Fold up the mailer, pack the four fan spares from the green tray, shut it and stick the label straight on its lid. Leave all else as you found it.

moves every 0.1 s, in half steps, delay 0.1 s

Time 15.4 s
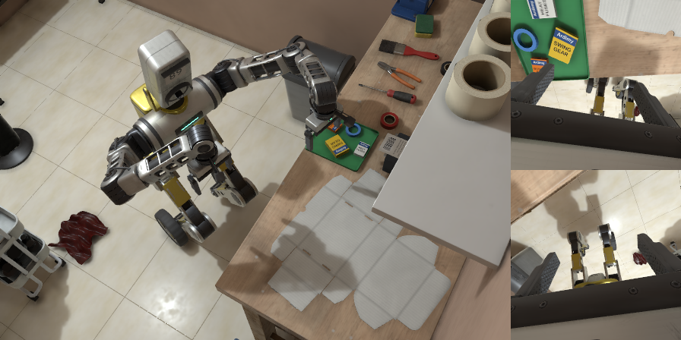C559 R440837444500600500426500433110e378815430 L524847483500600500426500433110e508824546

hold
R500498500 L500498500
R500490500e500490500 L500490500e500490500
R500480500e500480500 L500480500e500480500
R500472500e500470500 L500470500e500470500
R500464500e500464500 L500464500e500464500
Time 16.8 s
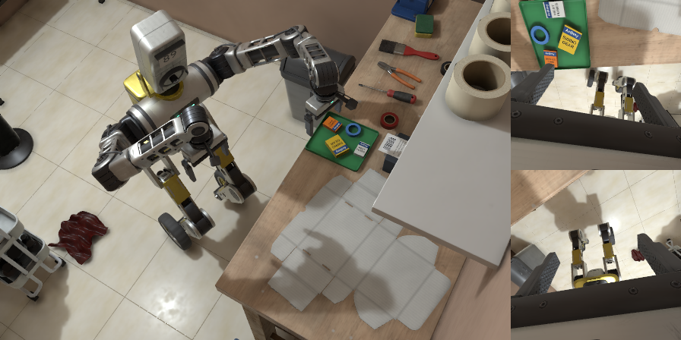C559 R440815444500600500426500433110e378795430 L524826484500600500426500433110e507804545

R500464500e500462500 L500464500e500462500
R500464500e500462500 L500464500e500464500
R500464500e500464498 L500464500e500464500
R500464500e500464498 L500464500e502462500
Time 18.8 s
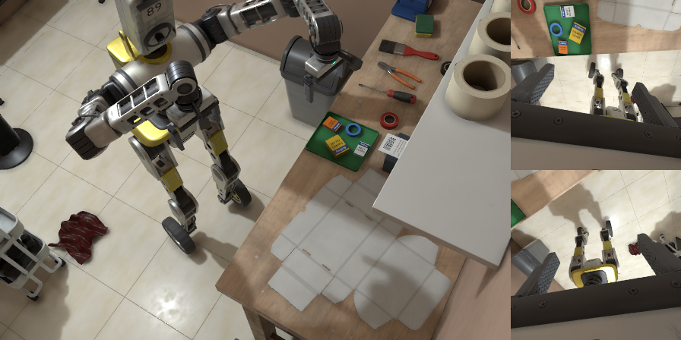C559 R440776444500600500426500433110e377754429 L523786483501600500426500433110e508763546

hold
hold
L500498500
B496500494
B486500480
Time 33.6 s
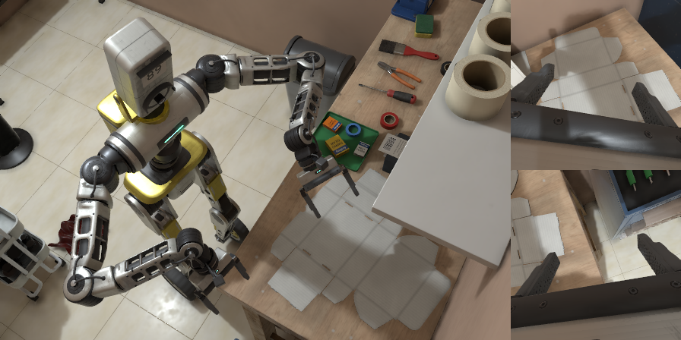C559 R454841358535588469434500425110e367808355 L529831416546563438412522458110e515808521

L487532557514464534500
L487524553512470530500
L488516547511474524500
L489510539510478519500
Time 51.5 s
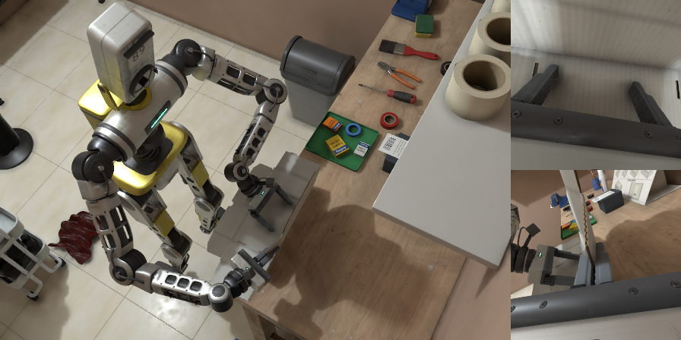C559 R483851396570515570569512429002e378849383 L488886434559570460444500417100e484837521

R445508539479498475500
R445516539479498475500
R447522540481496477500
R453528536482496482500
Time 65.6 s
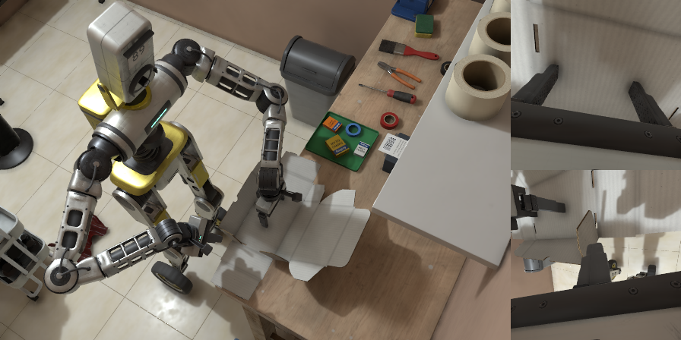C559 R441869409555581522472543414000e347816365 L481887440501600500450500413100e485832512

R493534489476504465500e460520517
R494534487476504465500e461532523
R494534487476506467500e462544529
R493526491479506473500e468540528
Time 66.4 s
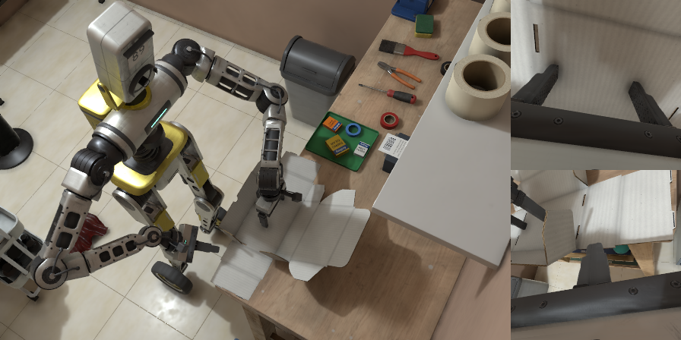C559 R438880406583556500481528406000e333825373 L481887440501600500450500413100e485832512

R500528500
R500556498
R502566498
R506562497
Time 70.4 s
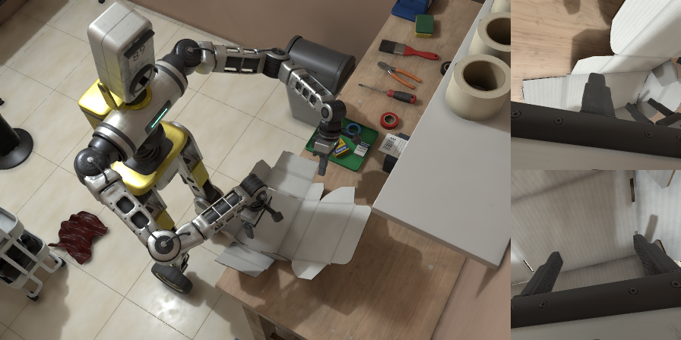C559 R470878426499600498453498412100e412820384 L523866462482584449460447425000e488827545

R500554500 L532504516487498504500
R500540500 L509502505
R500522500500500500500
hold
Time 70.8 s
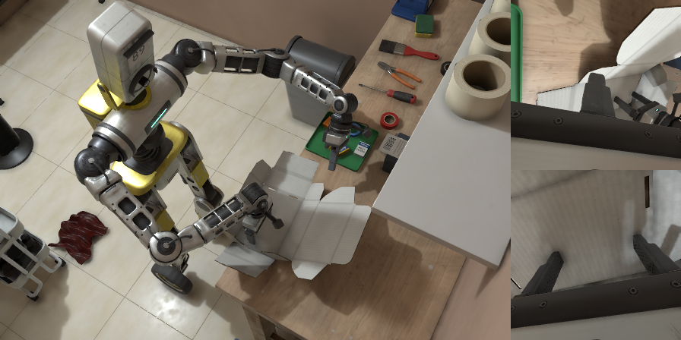C559 R470887426500600499453499412099e411825386 L529867465480579442462439430000e488828546

R498516500
hold
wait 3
L504502499
hold
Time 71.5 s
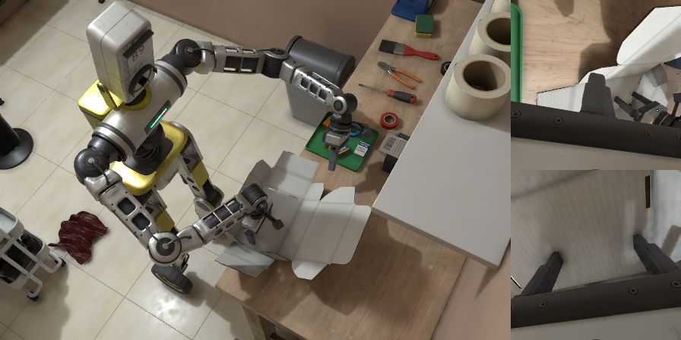C559 R470888426500600500453500412099e411825386 L529867465481579442462440430000e488828546

hold
hold
L500526498
L496554498500498500500
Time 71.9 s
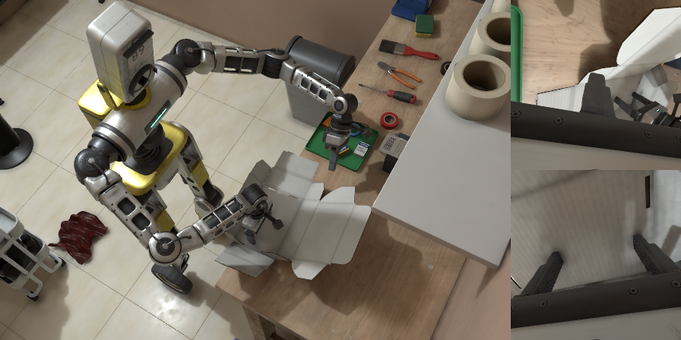C559 R470888426500600500453500412099e411825386 L529867464481579442462440430000e488828545

L493572495500494500500
L491576493500494500500
L491560491
L490536485500498500500e497510494
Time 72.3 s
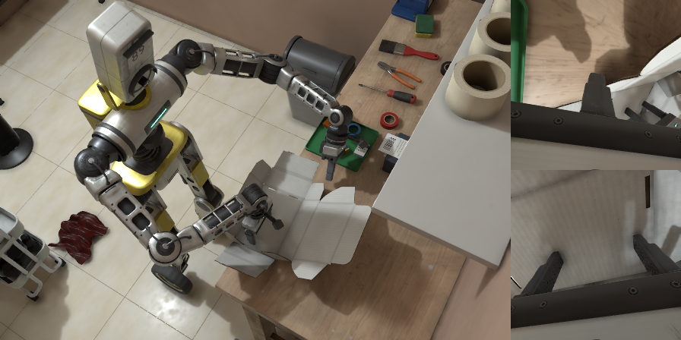C559 R470888426500600500453500412099e411826386 L527883463482579442464440429000e485834545

L484516468e500504488
L477502457e500504484
L475490473
L469480488498498498500
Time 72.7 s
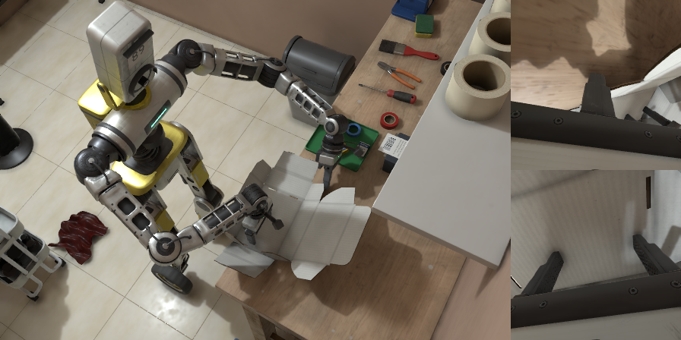C559 R470887426500600500453500412098e411825386 L524885458484580442465440428000e485836543

L458470497499496494500
L452460500499494490500
L449462491500492488500
L449470475500490488500
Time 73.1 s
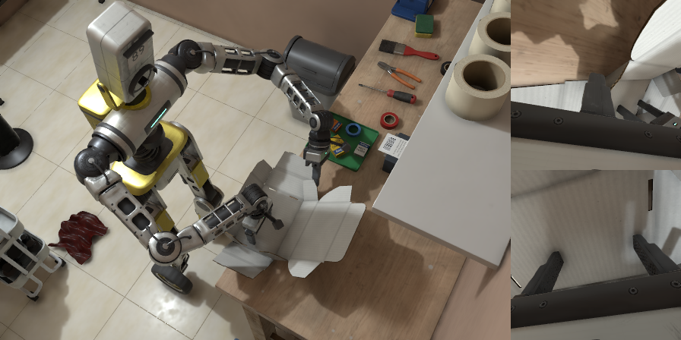C559 R470888426500600500453500412099e411825386 L515877457491580441464442427000e483835551

L453482458500492488500
L460498447500492488500
L473514442500492488500
L483528443499494490500
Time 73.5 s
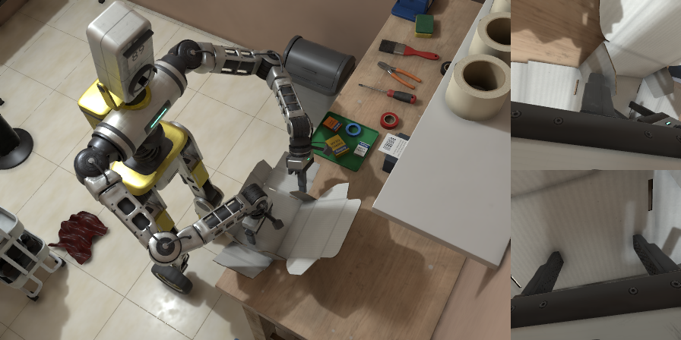C559 R470888426500600500453500412099e411825386 L505874447503580440464445425000e483835550

L494534453499496492500
L503530464
L508494485500498498500
L506454501
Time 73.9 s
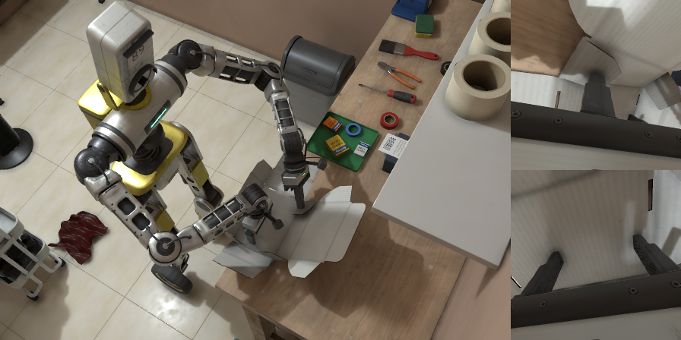C559 R470888426500600500453500412099e411825386 L504880438509580440463447424000e482840542

L507426511
L502422516e521462513
L489442527508502501500e516466514
L471472539518504502500e510476513
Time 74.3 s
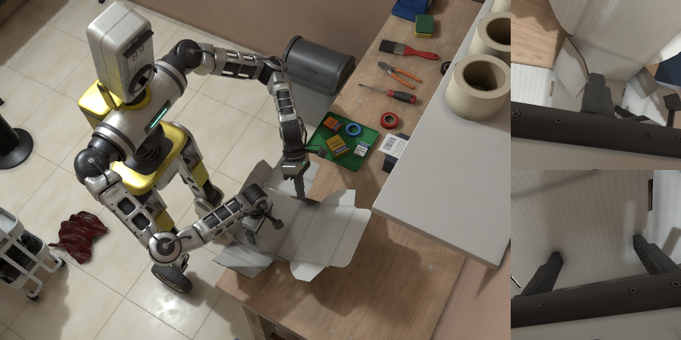C559 R470888426500600500453500412099e411826386 L504864441510580441463448423000e485835543

L447492556528504504500
L424506575536504505500
L415510584538506503500
L412512588540506505500
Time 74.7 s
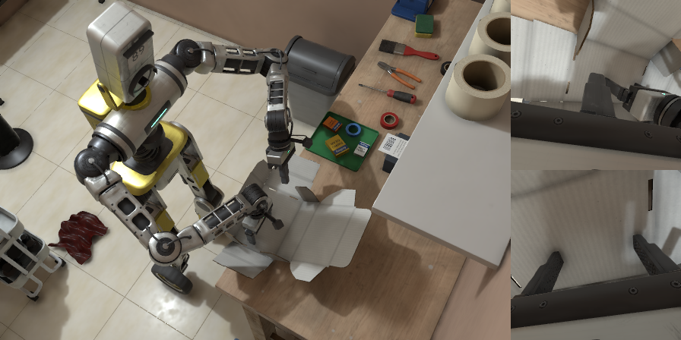C559 R470888426500600500453500412099e411826386 L490863455507591459461465415000e487830547

L410512589542506505500
L412512588542506505500
L426512575537506507500e505492491
L440518559531506506500e509482489
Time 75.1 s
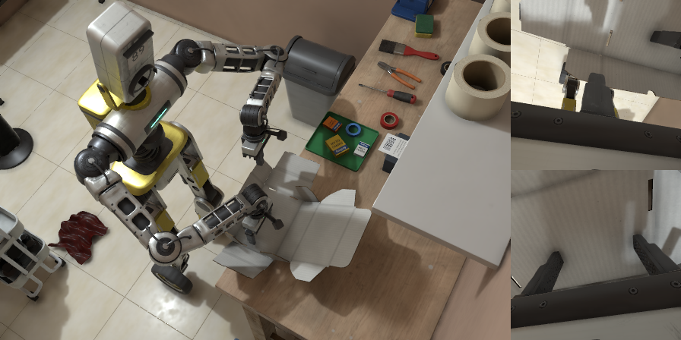C559 R470888426500600500453500412099e411826386 L471865474503599488458490410000e487829549

L463538538520504505500e502494498
L484556518
L498566504504500502500
L508566497
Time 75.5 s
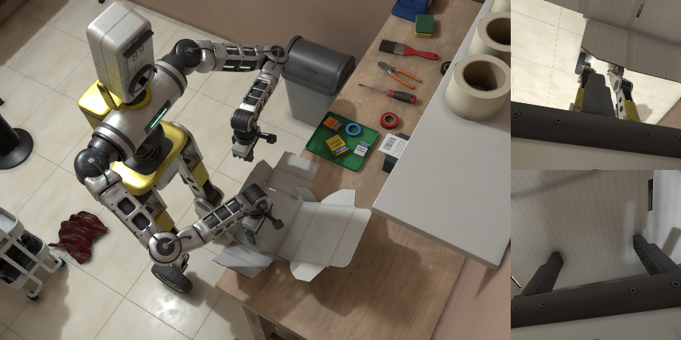C559 R470888426500600500453500412099e411826386 L464874481500600500456500410000e487828549

L519546492498500502500
L532522490494500501500
L544492485487500506500
L553472481478500511500
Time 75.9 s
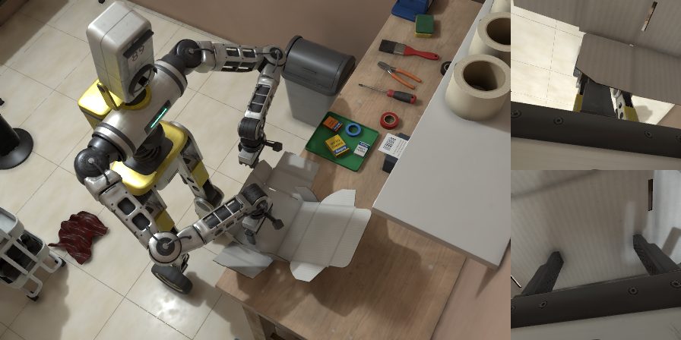C559 R471887426501600500453500412099e411825386 L468882480499600497456497410000e485831551

L551470466470498514500
L537472448462500517500
L517480432459500519500
L497490425463500518500
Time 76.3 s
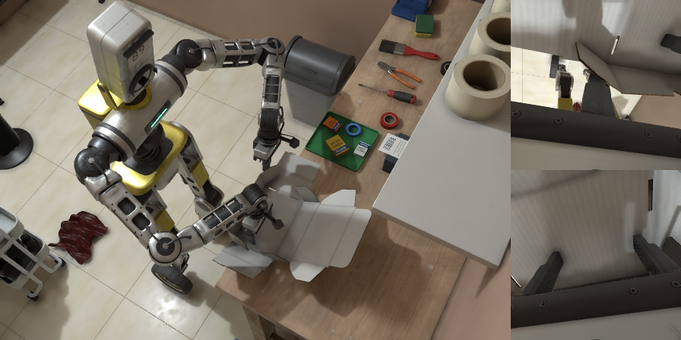C559 R471888426500600500453500412099e411826386 L477876471487595473458470414000e484828558

L477504430476500511500
L463516441
L458528462
L464522479
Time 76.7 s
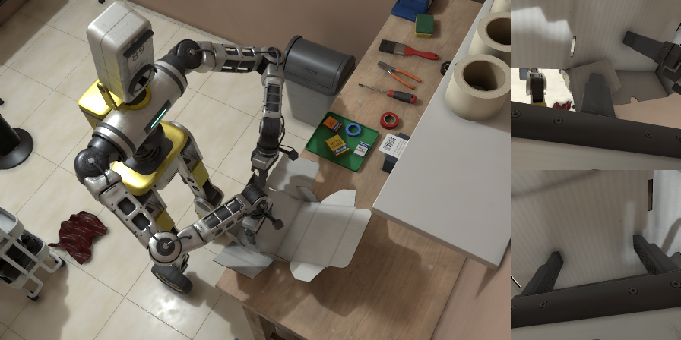C559 R471888426500600500453500412099e411826386 L471877457480590460461456419000e484833552

L480490495
L497454506
L511430509
L515426510500504498518
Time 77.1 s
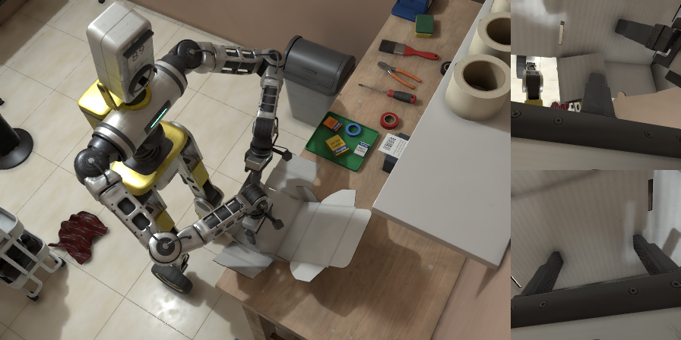C559 R471888426500600500453500412099e411826386 L468872457481590460461456419000e484834550

L525444507503528488500
L536468503507554479530
L547486498508570473500
L553496495510580471524
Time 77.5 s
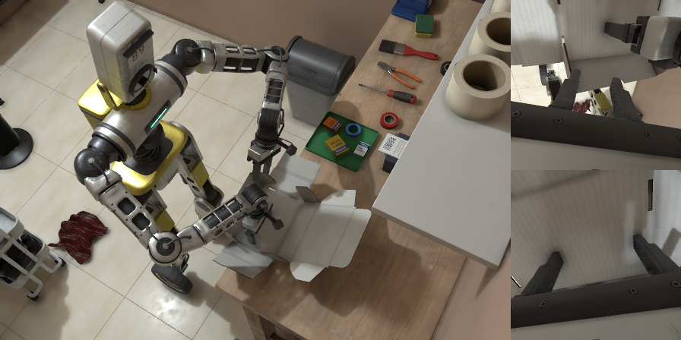C559 R471888426500600500453500412099e411826386 L474861458482593468435464433042e488827547

L557498495511586473500
L557498495511588477523
L557496495512588481500
L557496495514588486519
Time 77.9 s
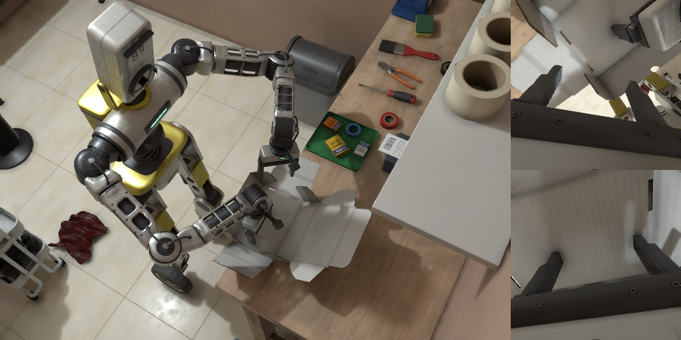C559 R471888426500600500453500412099e411826386 L487860457485598487402483486090e492822536

L555498497513584490500
L547498496511572493500
L529498498506544497500
hold
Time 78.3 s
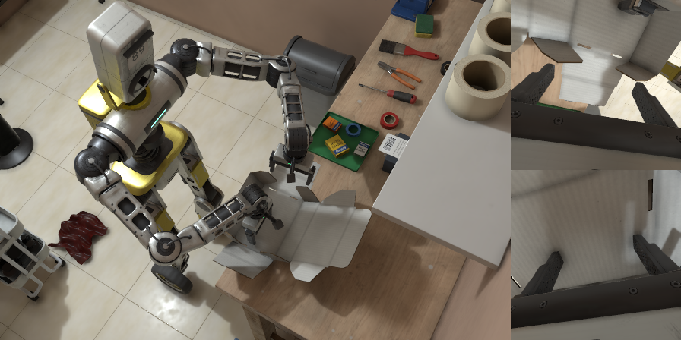C559 R471888426500600500453500412099e411826386 L497859456489599504410488541109e493816525

hold
hold
L503518494500502500500
L505534491500506500500
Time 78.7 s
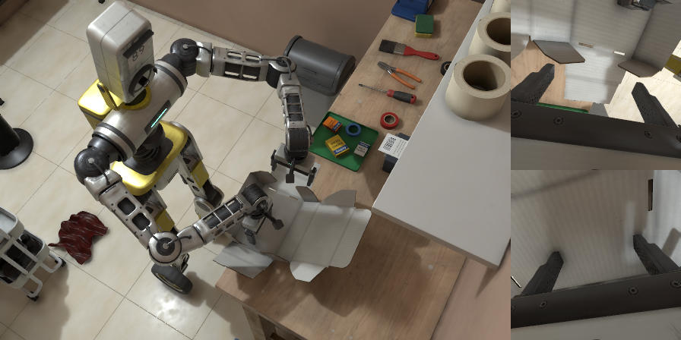C559 R471888426500600500453500412099e411826386 L498860456490599505411489544109e493816524

L505536493
L502530498
L494518503
L485508508
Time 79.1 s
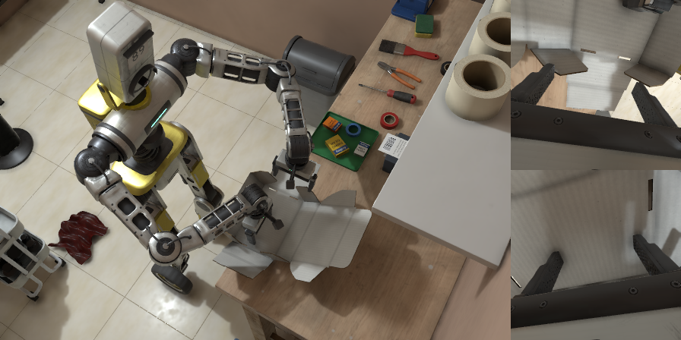C559 R471888426500600500453500412099e411826386 L498866455490599505412489546110e492818523

L483508510502500502500
L480508512503500504500
L480510512503502506500
L480512512505500509500e501498508
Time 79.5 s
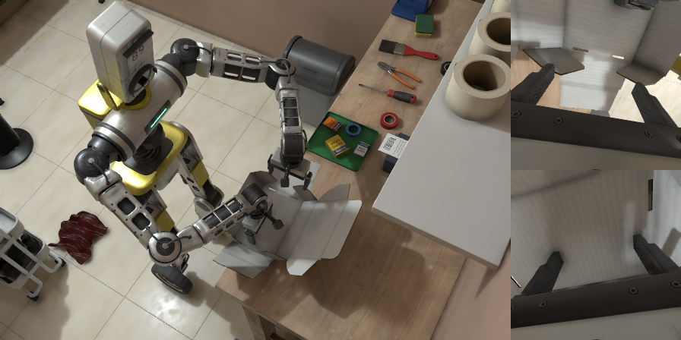C559 R471888426501600500453500412099e411826386 L494866457491599505412489546109e492819526

L478512511505500509500e499504506
L480516512e497512508
L483520510498500498500e498510516
L487522508495500491500
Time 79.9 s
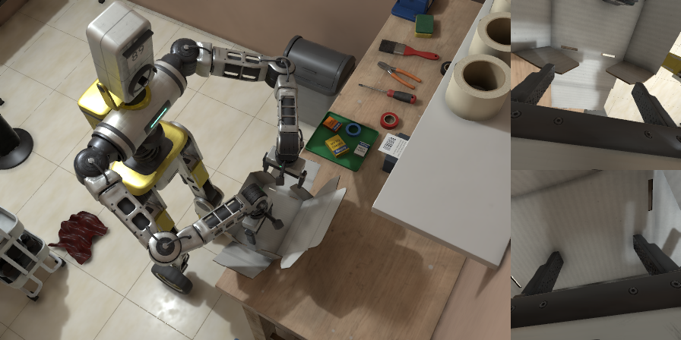C559 R471888426501600500453500412099e411826386 L490866459490599505412488546109e492819527

L497524506497500494500
L506526499502500500472
L510530497502500502500
L511536495500500500460
